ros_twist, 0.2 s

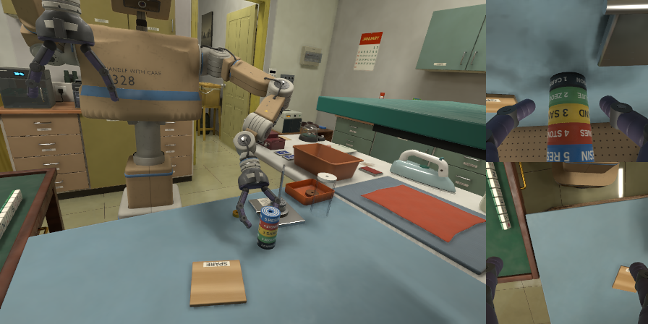R 436 -122 353, 0 0 -100, 0 100 0, 126, tips 0 -74 146, 0 74 147. L 549 300 48, 70 2 -71, -4 100 0, 66, tips 0 42 146, 0 -41 146. Base. Camera 1049 40 425, -88 33 -35, 32 94 8

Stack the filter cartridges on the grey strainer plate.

right_twist: {linear: {x: 0.000, y: 0.000, z: 0.000}, angular: {x: 0.00, y: 0.00, z: 0.00}}
right_gripper: {position: 0.126}
right_thumb: {thumb_x: 0.000, thumb_y: 0.000, thumb_z: 0.000}
right_index: {index_x: 0.000, index_y: 0.000, index_z: 0.000}
left_twist: {linear: {x: 0.022, y: 0.004, z: -0.019}, angular: {x: 0.00, y: 0.00, z: 0.00}}
left_gripper: {position: 0.067}
left_thumb: {thumb_x: 0.000, thumb_y: 0.000, thumb_z: 0.000}
left_index: {index_x: 0.000, index_y: 0.000, index_z: 0.000}
cmd_vel: {linear: {x: 0.000, y: 0.000}, angular: {z: 0.00}}
